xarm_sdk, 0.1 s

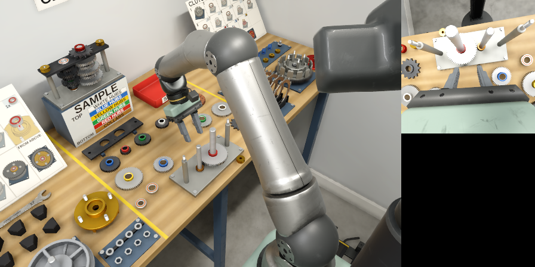R 500 -165 88, -40 2 -91, 6 100 0, 42. Base. Camera -32 361 816, 49 -52 -70, -75 -66 -3
arm.set_servo_cartesian([500.0, -164.9, 87.6, -179.9, -23.8, 176.4])
arm.set_gripper_position(325)
base.move(0.0, 0.0, 0.0)

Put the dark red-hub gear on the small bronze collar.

arm.set_servo_cartesian([542.9, -139.8, 87.8, -179.8, -18.5, 172.6])
